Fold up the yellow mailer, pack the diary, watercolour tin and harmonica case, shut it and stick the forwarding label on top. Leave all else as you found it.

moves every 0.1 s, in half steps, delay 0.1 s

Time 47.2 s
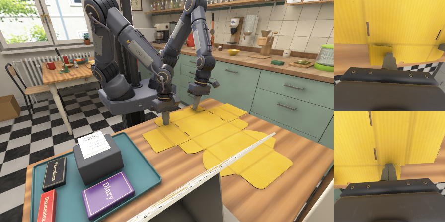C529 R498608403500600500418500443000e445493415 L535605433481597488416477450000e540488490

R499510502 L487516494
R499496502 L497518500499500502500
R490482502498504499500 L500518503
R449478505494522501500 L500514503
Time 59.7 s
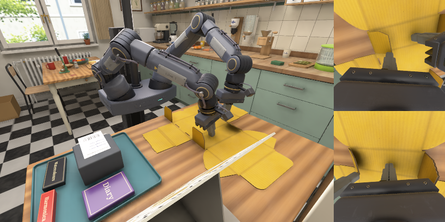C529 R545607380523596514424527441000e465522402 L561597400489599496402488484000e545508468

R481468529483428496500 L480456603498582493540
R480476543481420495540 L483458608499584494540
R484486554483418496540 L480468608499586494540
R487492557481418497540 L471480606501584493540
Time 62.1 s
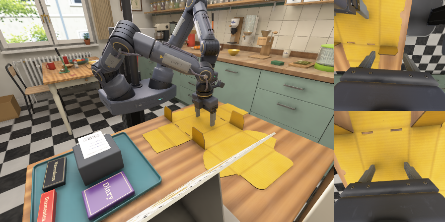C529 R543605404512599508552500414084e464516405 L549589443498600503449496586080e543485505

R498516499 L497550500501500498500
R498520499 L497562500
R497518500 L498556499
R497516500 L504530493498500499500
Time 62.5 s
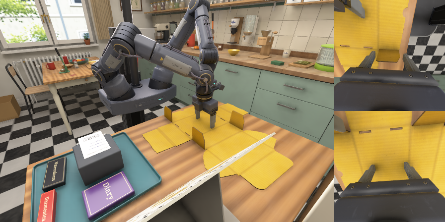C529 R544608404512599507552500414083e465517405 L549600443498600504449496586080e545488499

R497518500 L509504486
R497520500 L508484484
L510472482
L516460472497500497500
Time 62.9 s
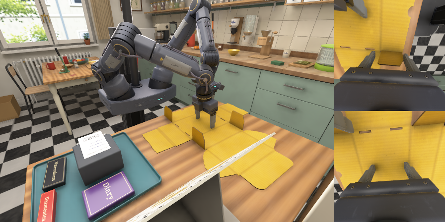C529 R544608404512599507552500414083e465517405 L550600441498600504448496586081e546490496

L524454462495500496500
R497520503500500500500 L528456453493500496500
R496520505 L533464442490500494500
L534480440490500494500
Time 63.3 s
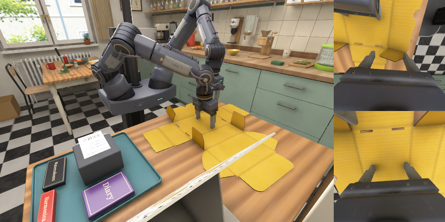C529 R544608404513599507551500414083e465518405 L555591433500600502448498586081e546489497

L535494443490502494500
L531506448490502494500
L525518461491500495500
L516522474
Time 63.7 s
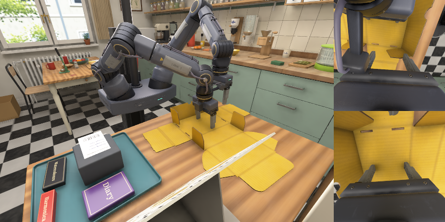C529 R544608404513599507551500414083e465518405 L561589422503600497449504586080e547492492

R496514505 L509524486498500499500
R494482508
R492444509
R494406510
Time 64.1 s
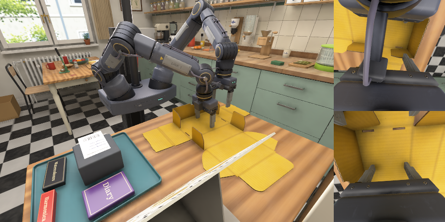C529 R543605404512599507551500414084e465517405 L563590418502600497449503586079e548495488

R492394516
R483404527 L498518506
R475428539
R468468551
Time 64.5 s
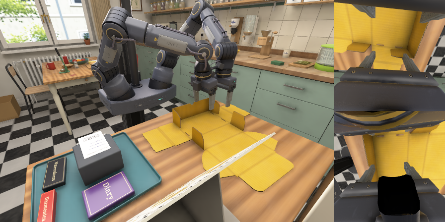C529 R540585409513599507551500414084e459506409 L563590418503600497449504586079e548494488

R467508556
R479556535
R494590508
R501598496
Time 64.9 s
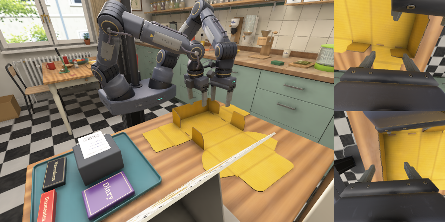C529 R535590417512599507551500414084e455501412 L563590418503600497449504586079e548494488

R504578493
R503548497e516528487
R500520500e506516492
Re503506497
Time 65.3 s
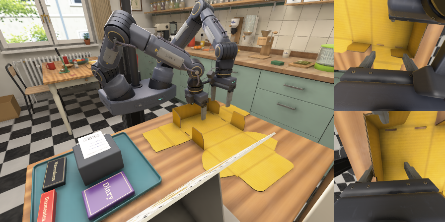C529 R536605416512599508551500414084e460508408 L563590418503600497449504586079e548494488

hold
hold
hold
R505508494499504502500
R512518489499506502500
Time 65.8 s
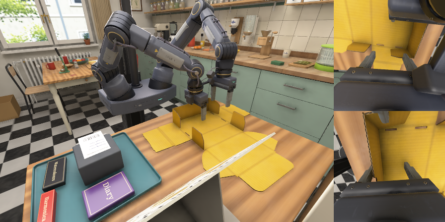C529 R536605416512599507551500414084e461509408 L563590418503600497449504586079e548495488

R509522492
R503520497 L498514506
R500518500 L499498504
R500518500502500501500 L506482492
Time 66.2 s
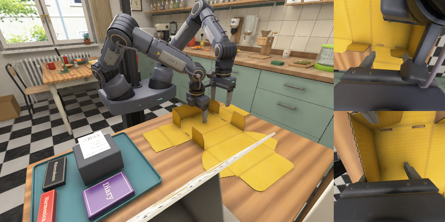C529 R538608415512599506549499413083e463511408 L563590419503600497449504586080e548494488

R500516500509500505500 L526478456497502500500
R500512500516500508500 L544486422500504500500
R498510499519500511500 L554500404500504500500
R497510500518500510500 L553508406500504500500
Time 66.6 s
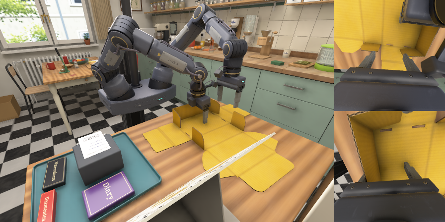C529 R538607414510599510548504412083e463512407 L570587407502600497450504587080e550499482

R496512502515498507500 L539532431
L521558463
L509568486
L501562498
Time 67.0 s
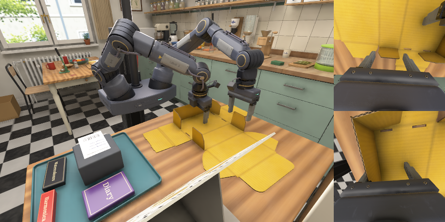C529 R538607414507599515548510413083e464515406 L577596394502600498451503587080e552514468

R497516503506500502500 L495536509
L492504516
L489484519
L488472521
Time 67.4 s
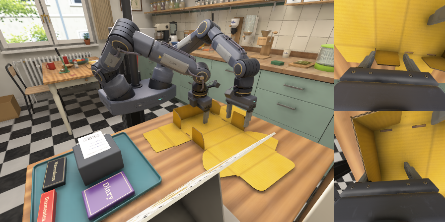C529 R538607414507599515548510413083e464515406 L576601396503600496451504587081e553516468

L483464530503500503500
L475460542507500504500
L468462554510500506500
L463472560512500507500
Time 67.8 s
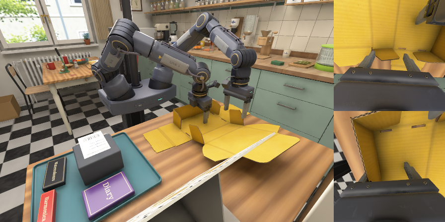C529 R538607414507599515548510413083e464515406 L573593401503600497451504587082e552508473

L462486565512500507500
L464500561512500507500
L468510554512500507500
L474520546
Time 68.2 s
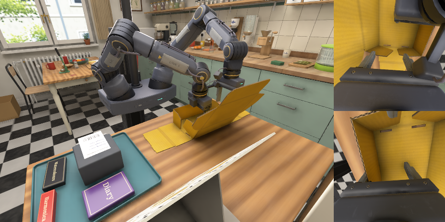C529 R538607414507599515548510413084e464515406 L567589413499600502451498587080e550500481

L482524531503500500500
L489526519495500496500
L494522510
L496518507
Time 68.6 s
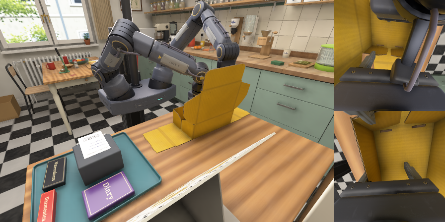C529 R538607414507599515548510413084e464515405 L564590418502600498451502587079e549496486

hold
hold
R496502502503500503500 L498518506503500503494
R495484503502500501500
R493446505497500497500 L495518509
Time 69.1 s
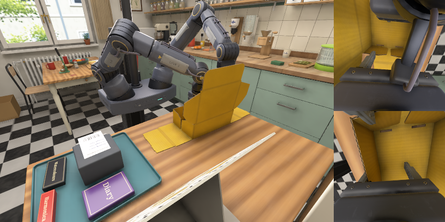C529 R538607414507599515548509413084e464515406 L564590418501600499451502587079e549496487

R491412505492500494500 L494518510
R480400493490506494500
R464408481490514497460 L495516509
R441444461493532502460
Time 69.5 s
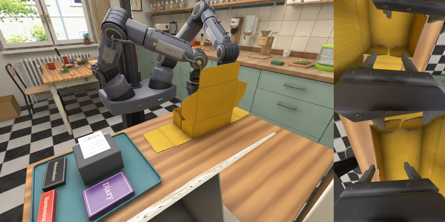C529 R536591414511599509547503412084e457504409 L563591418501600500451500587073e549496487

R423482446496548507460
R413498438498556509460
R412500443499556507460
R411500444499556507460e445480501
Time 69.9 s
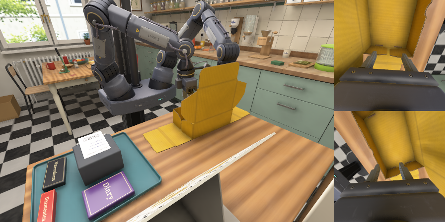C529 R521584403509600502517501401048e444495412 L563591419500600500451500587073e549496487

R414502444499556507462
R415510440501556508500
R419518441501556508500
R426528439498556509500
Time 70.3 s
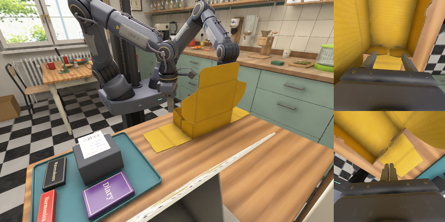C529 R502585391504600500474501403000e433491413 L563591419500600500451500587073e549496487

R429536435498556509500
R430540437499554507500
R435542441499552507500
R450544453498542506500
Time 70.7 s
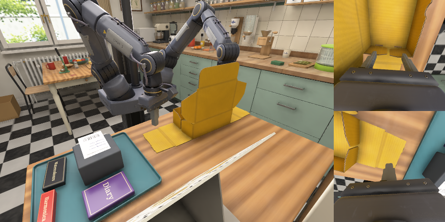C529 R488591379499600499441498419000e430492411 L563591419500600501451500587073e549496487

R467542467499530504500
R483534483
R494528495499504502500
R497518503
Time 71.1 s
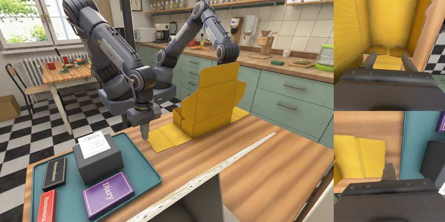C529 R478601369495600500421495439000e431495407 L563591419501600501451500587073e549496487

R500506503
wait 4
R502498501
hold
hold
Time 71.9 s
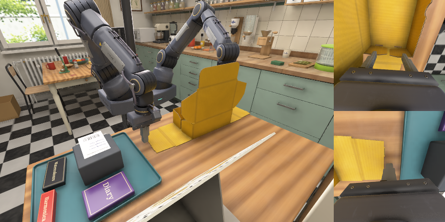C529 R478604369494600499420495440000e432496406 L563591419501600501451500587073e549496487

hold
R502518501500498500500
R504534501500498497500
R507526504
R509504508498500499500
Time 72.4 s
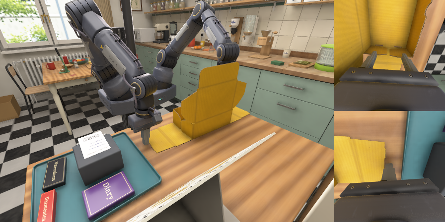C529 R478608369495600499421495439000e433498405 L563591419500600501451500587073e549496487

R512482507490498487500
R509462505481500473500
R512446510479504459500
R518442515486510452500
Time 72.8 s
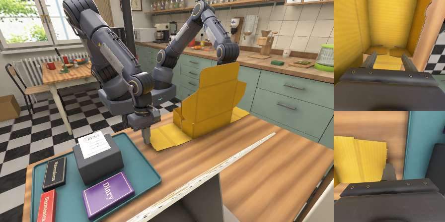C529 R480605370504600492421498439000e430494408 L563591419501600501451500587073e549496487

R526436522507522448500
R535434527528528453500
R545436530533516460500
R554440532528500466520
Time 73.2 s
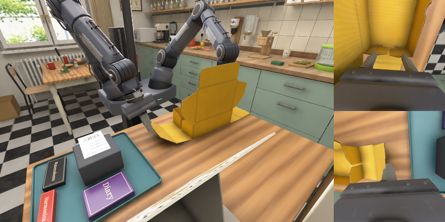C529 R485592373537593491417529453000e413489414 L563591419501600501451500587073e549496487

R556454533521492481500
R552470531513490497540
R550486531508490506540
R542496527507492511540
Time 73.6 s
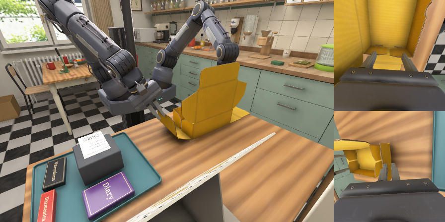C529 R496582379549587506423547457017e411491412 L563591419501600501451500587073e549496487

R535506524508494512538
R532512521509494508540
R532518521506496502527
R533526523503500497500
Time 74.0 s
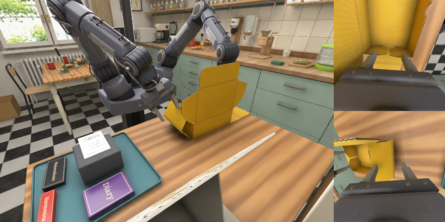C529 R504583384542589514422544455075e419493409 L563591419501600500451500587073e549496487

R533530523502500494500e516522477
R532528521504500493500
R527520517505500491500
R520510514504500493460
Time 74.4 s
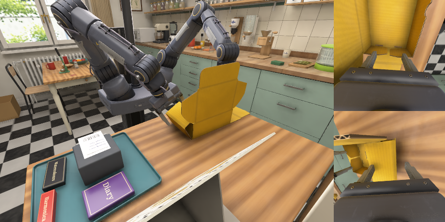C529 R511589388545587517424548457088e423497405 L563591419501600500451500587073e549496487

R509504508503500497460
R503500503501500498460
hold
hold
